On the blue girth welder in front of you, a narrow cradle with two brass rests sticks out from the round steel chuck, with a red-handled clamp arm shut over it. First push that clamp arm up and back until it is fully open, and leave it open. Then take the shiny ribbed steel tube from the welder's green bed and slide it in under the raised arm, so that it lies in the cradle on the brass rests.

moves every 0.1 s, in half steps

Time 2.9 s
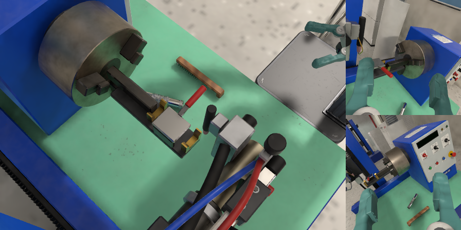C566 R613650513408507461463518591072e737627533 L574657360400507496496492600072e595582373

L500500500500500500460
L487508502500494497460
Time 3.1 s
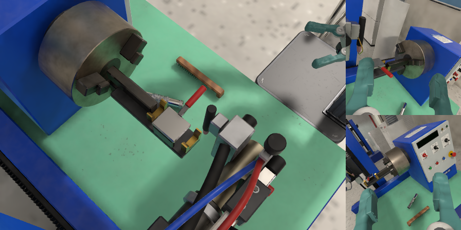C566 R613650513408507461463518591072e737627533 L573658360400507496495492600071e595582373

L468524505503486491460
L448538509504476487460
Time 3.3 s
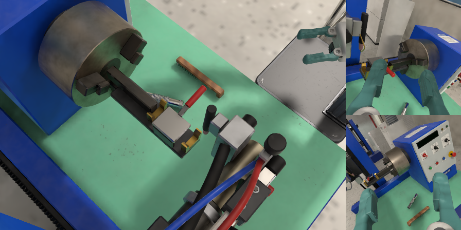C566 R613650513408507462463518591072e737627533 L569661361401511490489491599033e593582374

L438546510504470484460
L432552510504468482468e456506532
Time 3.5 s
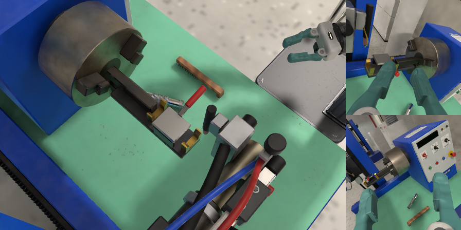C566 R613650513408507462463518591072e737627533 L562666362404516479478491597008e590582376

L432552510504468482500e450508538
L431554512504468482500e449508542
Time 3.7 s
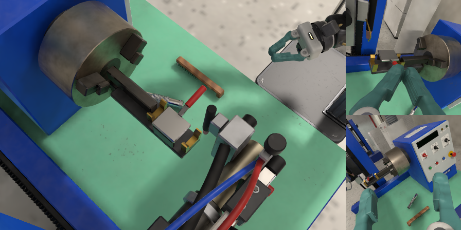C566 R613650513408507462463518591072e737627533 L555671362408522469466491594000e585583380

L432554513504466482500e450510547
L434554512505466480500e451510555
